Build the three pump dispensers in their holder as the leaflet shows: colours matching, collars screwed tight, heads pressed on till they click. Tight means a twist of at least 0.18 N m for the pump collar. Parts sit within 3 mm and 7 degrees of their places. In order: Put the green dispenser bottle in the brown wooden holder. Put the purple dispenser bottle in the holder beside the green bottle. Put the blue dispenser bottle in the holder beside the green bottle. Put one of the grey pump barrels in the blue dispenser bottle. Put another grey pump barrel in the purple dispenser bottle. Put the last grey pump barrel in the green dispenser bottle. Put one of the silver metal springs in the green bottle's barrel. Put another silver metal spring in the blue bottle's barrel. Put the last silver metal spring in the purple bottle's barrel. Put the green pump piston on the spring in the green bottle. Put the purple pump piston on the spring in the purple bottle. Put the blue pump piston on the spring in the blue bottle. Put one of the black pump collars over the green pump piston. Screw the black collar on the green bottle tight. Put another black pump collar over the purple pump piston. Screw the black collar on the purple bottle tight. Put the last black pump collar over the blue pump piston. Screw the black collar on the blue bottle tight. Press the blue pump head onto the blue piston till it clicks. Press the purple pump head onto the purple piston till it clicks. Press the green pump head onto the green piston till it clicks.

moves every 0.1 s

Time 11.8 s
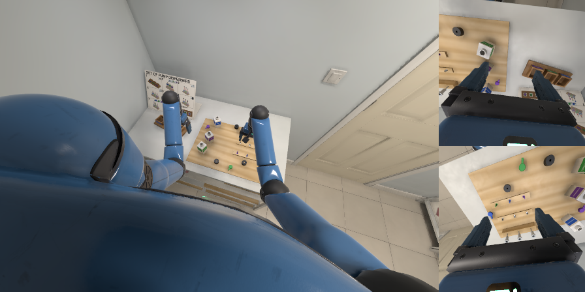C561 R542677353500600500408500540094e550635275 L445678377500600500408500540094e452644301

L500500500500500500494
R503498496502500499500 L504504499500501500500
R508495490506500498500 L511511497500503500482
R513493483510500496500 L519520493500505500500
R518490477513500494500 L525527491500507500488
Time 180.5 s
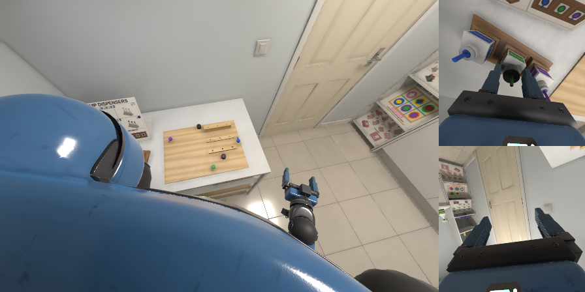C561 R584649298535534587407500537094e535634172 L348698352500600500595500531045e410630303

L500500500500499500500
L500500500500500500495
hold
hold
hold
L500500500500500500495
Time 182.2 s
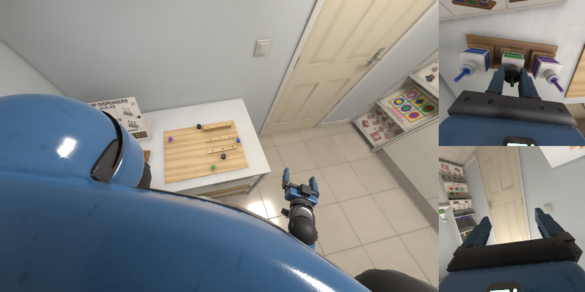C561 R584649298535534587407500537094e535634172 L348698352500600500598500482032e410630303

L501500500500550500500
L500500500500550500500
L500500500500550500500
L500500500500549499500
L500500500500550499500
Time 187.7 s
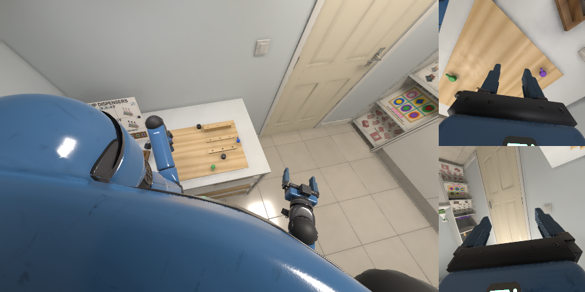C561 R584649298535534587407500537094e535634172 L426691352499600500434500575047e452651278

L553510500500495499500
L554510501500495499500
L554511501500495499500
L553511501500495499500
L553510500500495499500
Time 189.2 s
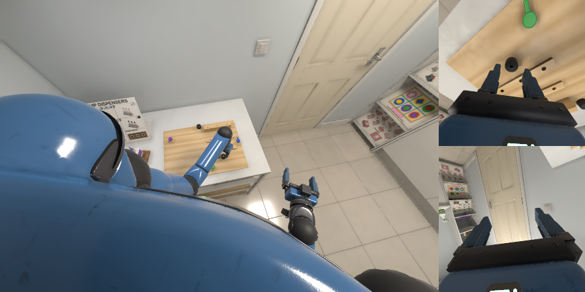C561 R584649298535534587407500537094e535634172 L507713352500600499417500555047e466649284

L500510501
L500506500
L500503500
hold
hold
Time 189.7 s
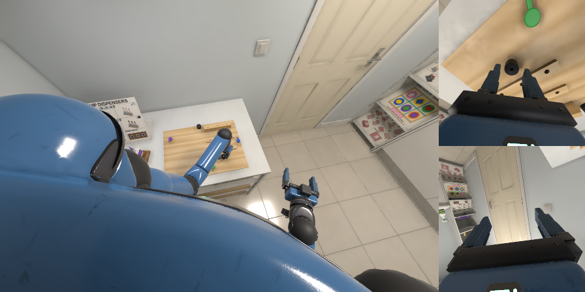C561 R584649298535534587407500537094e535634172 L507716352500600500417500555047e466649284

L500500500
hold
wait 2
L500507500
L500514499
L500514499
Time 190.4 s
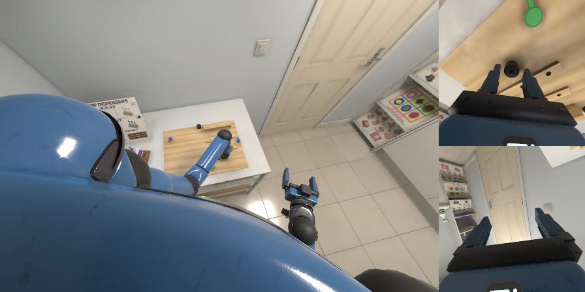C561 R584649298535534587407500537094e535634172 L507718352500600500417500555047e466649284

L500512500
L500508500
L500505500
L500502500501499500500
hold
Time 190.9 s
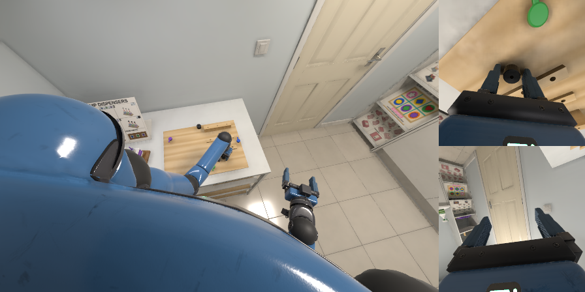C561 R584649298535534587407500537094e535634172 L507724352500600500416500555047e467649284

L500500500500500500500
L500500500500500500460
L500500500500500500460
L500500500500500500460
hold
L500499500500500500465
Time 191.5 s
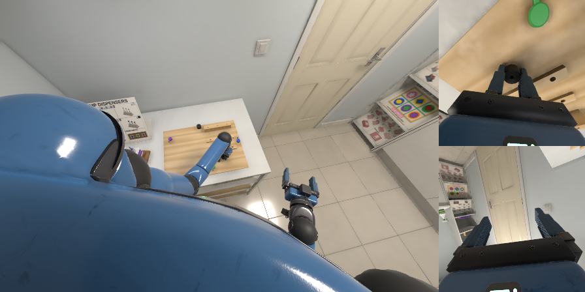C561 R584649298535534587407500537094e535634172 L507724352500600500416500555031e467649284

hold
hold
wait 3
L500488500
L497476500500498500500
L483474500500486500500
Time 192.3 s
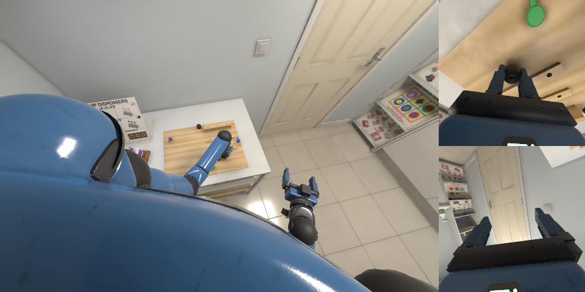C561 R584649298535534587407500537094e535634172 L507718352500600500416500554031e466649283

L468479500499472500500
L458484499499463500500
L453487500500459501500
L452488500500458501500
L452488500500458501500
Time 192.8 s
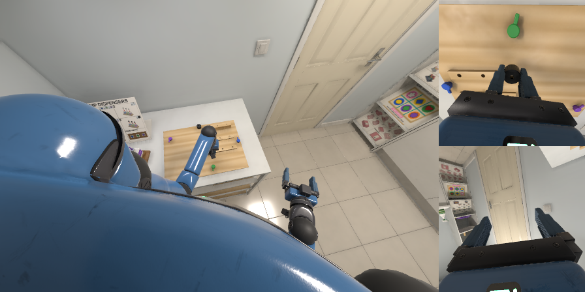C561 R584649298535534587407500537094e535634172 L485709352501600500401501489031e459651276

L452488500500458501500
L453489500500458501500
L453489500500457501500
L452488500500457500500
L452488500500458500500
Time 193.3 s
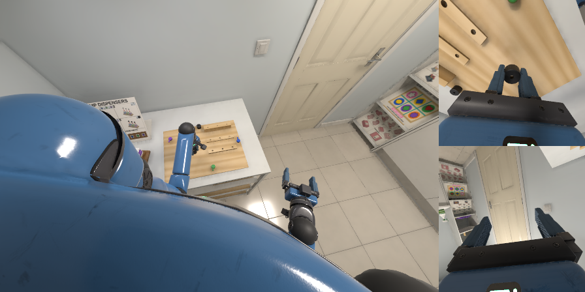C561 R584649298535534587407500537094e535634172 L461703352500600500433500425031e456651272

L452489500499458501500
L452488501500458501500
L452488500500458501500
L452488500500458501500
L452488501499458501500
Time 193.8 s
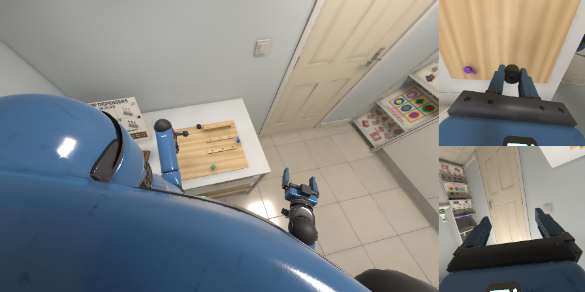C561 R584649298535534587407500537094e535634172 L432696352500600500516500401031e453651276

L452489501499458501500
L452488501500458501500
L452488500500458501500
L452488500500458500500
L452488500500458500500
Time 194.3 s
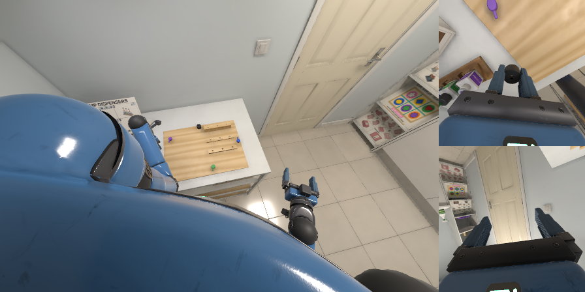C561 R584649298535534587407500537094e535634172 L406690352501600500582499443031e445649285

L452488500500458501500
L453488500500458501500
L453488500500458501500
L455488500500460500500
L459489500500464500500
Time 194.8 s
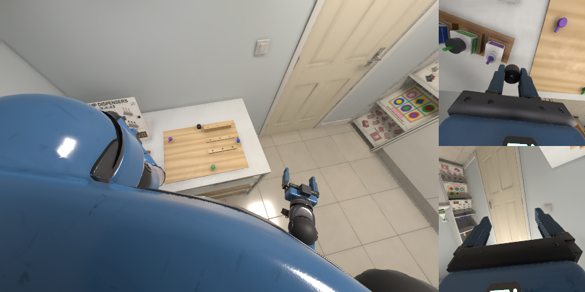C561 R584649298535534587407500537094e535634172 L380683352501600500598499520031e431644294

L469492500500473501500
L480494500500482501500
L489496500500490500500
L495498500500495500500
L497499500500497501500
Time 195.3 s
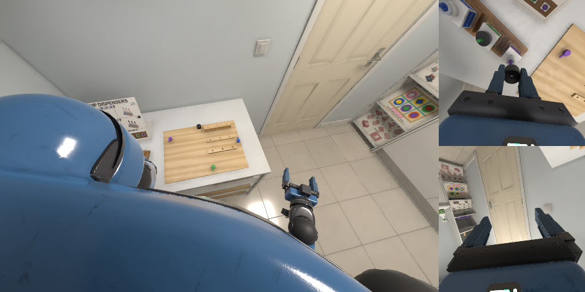C561 R584649298535534587407500537094e535634172 L369681352501600500587499550031e424640297

hold
L499499500500499500500
hold
L500500500
hold
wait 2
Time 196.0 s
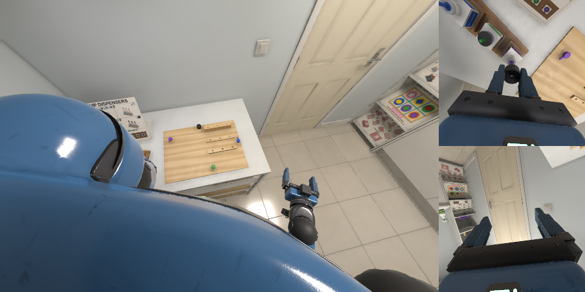C561 R584649298535534587407500537094e535634172 L369681352500600500586500551031e424640297

hold
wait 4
L500505500
L500510499
L500513498
L500513498
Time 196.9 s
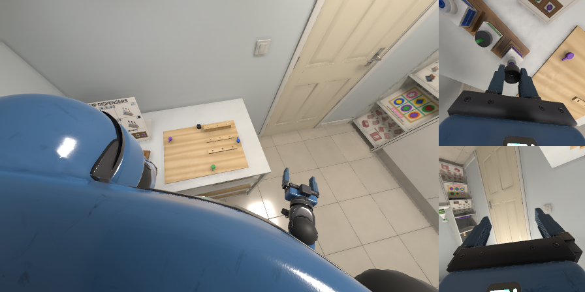C561 R584649298535534587407500537094e535634172 L369684351500600500586500551031e425641297

L500513499
L500514500
L500515500
L500515500
L500514500
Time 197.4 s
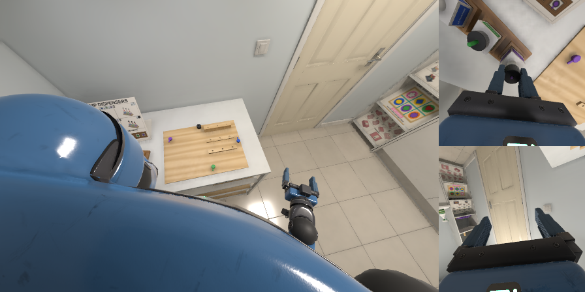C561 R584649298535534587407500537094e535634172 L369693351500600500586500551031e426641296

L501513500
L501510500
L500506500
hold
hold
L500501500
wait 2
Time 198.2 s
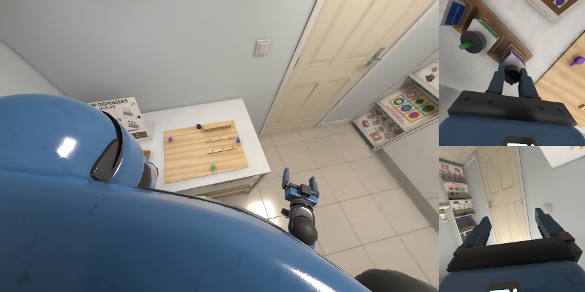C561 R584649298535534587407500537094e535634172 L369697351500600500586500551031e426641296

L500501500500522501505
L500501500500543501500
L500501500500551500500
L500501500500552500500
L500501500500551500500
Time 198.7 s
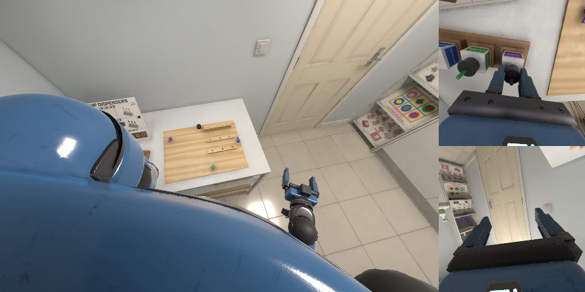C561 R584649298535534587407500537094e535634172 L369697351500600500600500493032e426642295

L500501500500551500500
L500501500500551500500
L500501500500551500500
L500501500500551499500
L500501500500551499500
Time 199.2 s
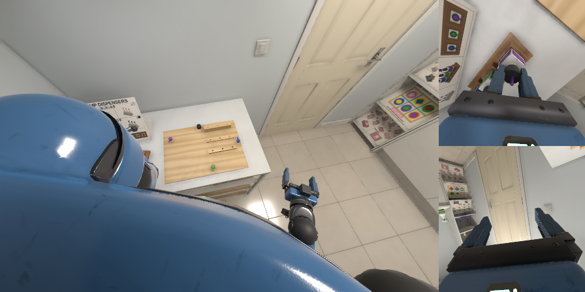C561 R584649298535534587407500537094e535634172 L369697351500600500542500409032e426641296

L501501500500551500500
L501501499500551500500
L501501499500551499500
L500501499500551499500
L501501499499551500500
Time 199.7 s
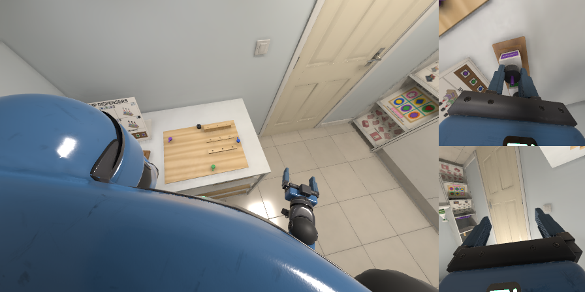C561 R584649298535534587407500537094e535634172 L369697351500600501458501409032e426642295

L501501499499551500500
L500501499499551500500
L500501499499551499500
L500501499499550500500
L500501499500550500500
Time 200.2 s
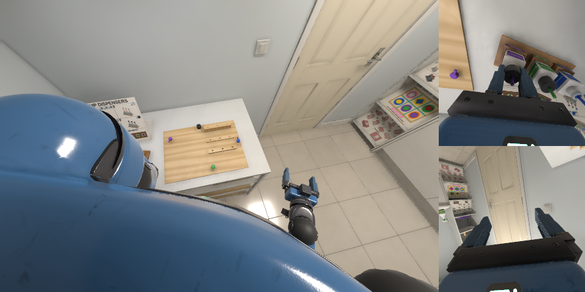C561 R584649298535534587407500537094e535634172 L369697351500600500400500493032e426641295

L500501499499551500500
L500501499499551500500
L500501499499551500500
L500501499500551500500
L500501499500551500500
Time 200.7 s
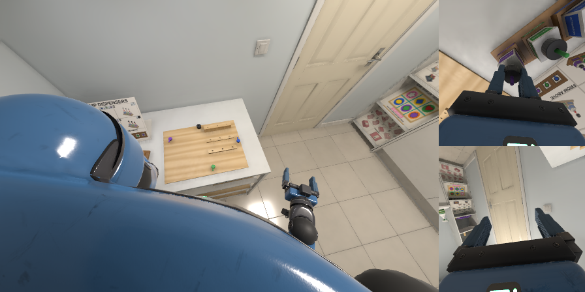C561 R584649298535534587407500537094e535634172 L369697351500600500438500579032e426641295

L500501499499551500500
L500501499499551501500
L500501499500550501500
L499501499500550500500
L499501500499547500513
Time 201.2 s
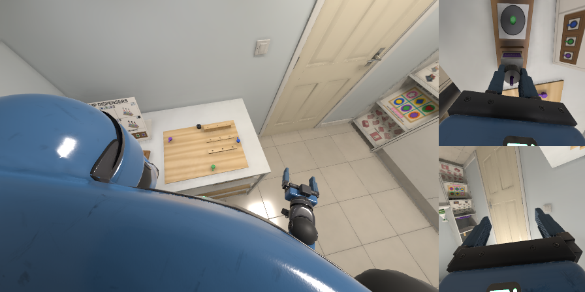C561 R584649298535534587407500537094e535634172 L369697351500600500529500596032e426642295

L500501500499530500500
hold
hold
hold
hold
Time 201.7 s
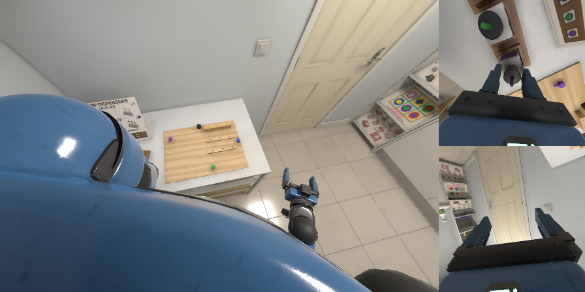C561 R584649298535534587407500537094e535634172 L369698351500600500553500585045e426641295

L500499500500496500500
L500499500500477500500
L499500500500457501500
L499500500500448501500
L500499500500447500500
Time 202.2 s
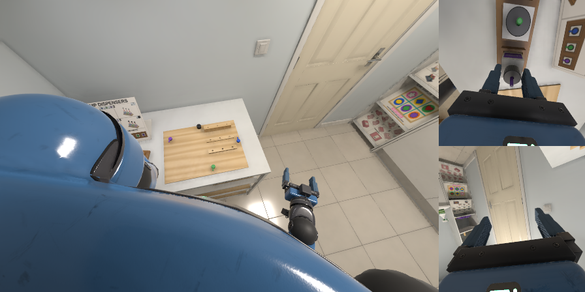C561 R584649298535534587407500537094e535634172 L369698351499600500502501600045e426641296

L501499500500446500500
L500500500500446500500
L500500500500446500500
L500499500500446500500
L500499500500446500500
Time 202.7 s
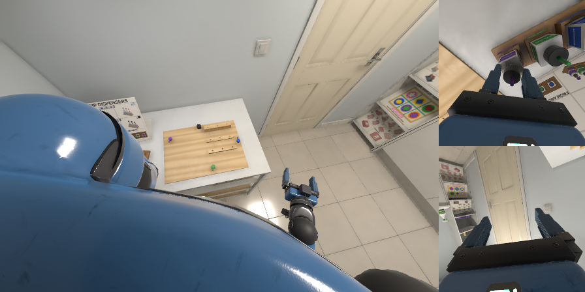C561 R584649298535534587407500537094e535634172 L369698351500600499415500553045e426641296

L500500500500447500500
L500500500500446500500
L500500499500446500500
L500499499500447500500
L500499500500446500500
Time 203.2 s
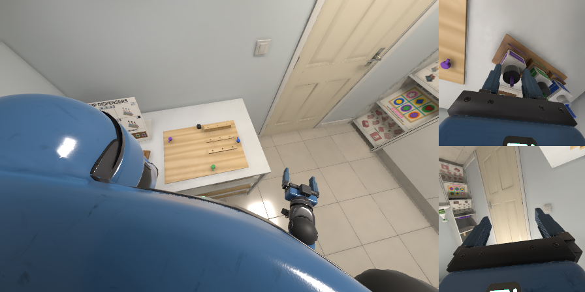C561 R584649298535534587407500537094e535634172 L369698351500600500407500464045e426641295

L500500500500446500500
L500500500500446500500
L501500500500446500500
L500499500500446500500
L500499500500447500500
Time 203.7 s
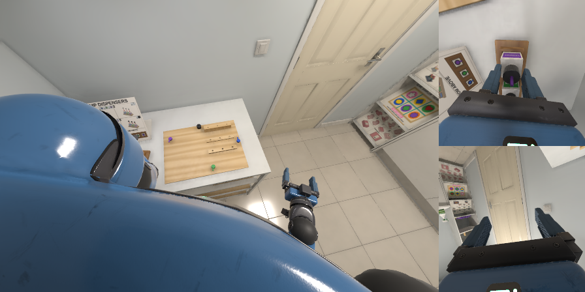C561 R584649298535534587407500537094e535634172 L369698351500600500482500402045e426641295

L500499500500446500500
L500500500500446500500
L500500500500446500500
L500499500500446500500
L500499500500447500500
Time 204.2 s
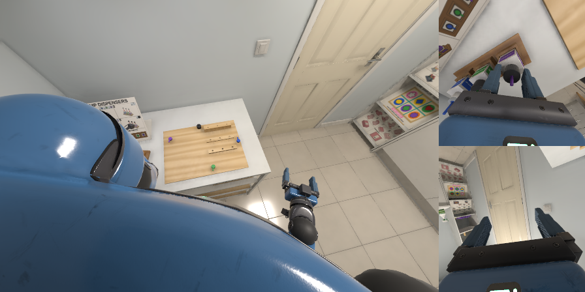C561 R584649298535534587407500537094e535634172 L369697351500600500575500434045e426641295

L500500500500446500500
L500500500500446501500
L500499500500446501500
L500499500500450500500
L500500500500469500500
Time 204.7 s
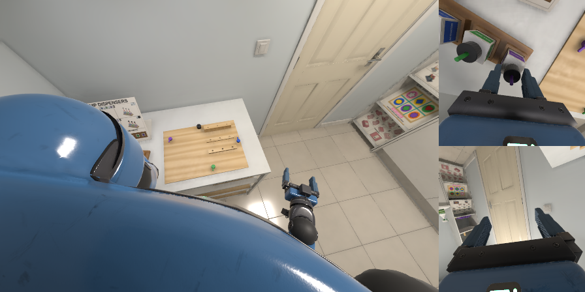C561 R584649298535534587407500537094e535634172 L369697351500600500593500538045e426642295

L500500500
L500500500500499500500
L500499500500500500495
hold
hold
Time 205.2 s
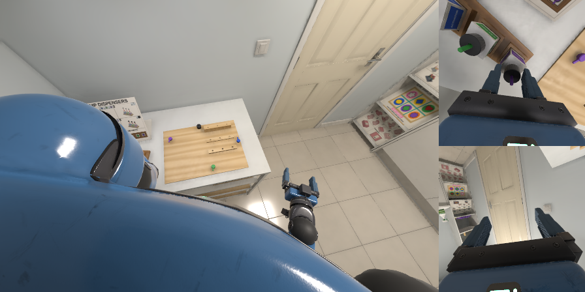C561 R584649298535534587407500537094e535634172 L369697351500600500588500547045e426642295

hold
L500500500500500500495
hold
L500500500500500500495
hold
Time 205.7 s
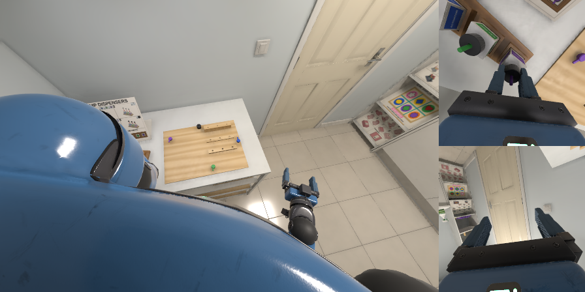C561 R584649298535534587407500537094e535634172 L369697351500600500588500547032e426641295

L500500500500500500495
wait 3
L500500500500523500500
L500500500500546500500
L500500499500553500500
L500500499500553500500
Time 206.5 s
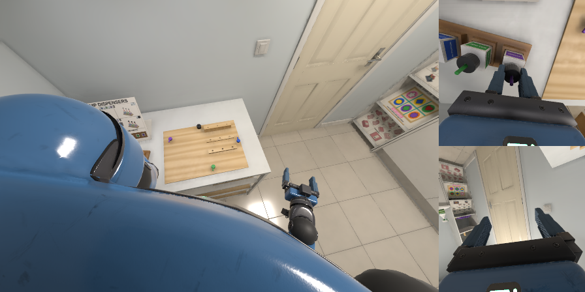C561 R584649298535534587407500537094e535634172 L369697351499600500600501494032e426642295

L500500500500554500500
L500500500500554500500
L500500500499554500500
L500500500499554500500
L501500500500554500500
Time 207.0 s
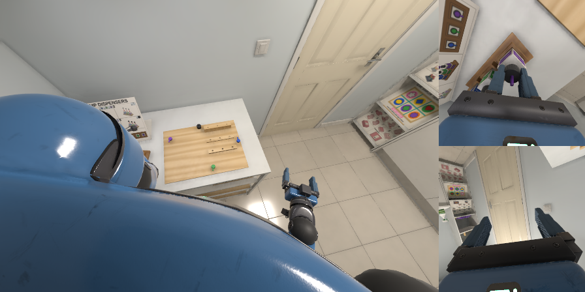C561 R584649298535534587407500537094e535634172 L369697352500600500546500411032e426641295

L501500500500554499500
L500500500499554500500
L500501500500554500500
L501501499500554500500
L501501499500554500500
